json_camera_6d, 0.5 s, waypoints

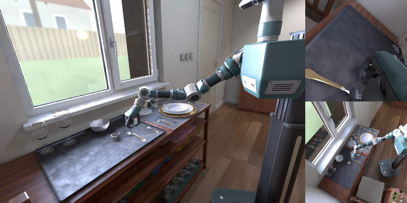R -119 163 890, 1 96 27, -73 19 -66, 12, tips 18 28 107, 18 66 108, 6 44 74, -10 40 66, -21 39 59. Base. Camera 1245, -7 -95 -31
{"arm": {"position": [-0.119, 0.163, 0.890], "rotation": [0.688, 0.184, -0.702, -0.726, 0.191, -0.661], "gripper": 0.012, "thumb": [0.018, 0.028, 0.107], "index": [0.018, 0.066, 0.108], "middle": [0.006, 0.044, 0.074], "ring": [-0.010, 0.040, 0.066], "little": [-0.021, 0.039, 0.059]}, "base": [0.000, 0.000, 0.000]}

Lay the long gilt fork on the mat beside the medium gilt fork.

{"arm": {"position": [-0.116, 0.213, 0.907], "rotation": [0.688, 0.182, -0.702, -0.725, 0.192, -0.661], "gripper": 0.012, "thumb": [0.018, 0.028, 0.107], "index": [0.018, 0.066, 0.108], "middle": [0.006, 0.044, 0.074], "ring": [-0.010, 0.040, 0.065], "little": [-0.022, 0.039, 0.059]}, "base": [0.000, 0.000, 0.000]}
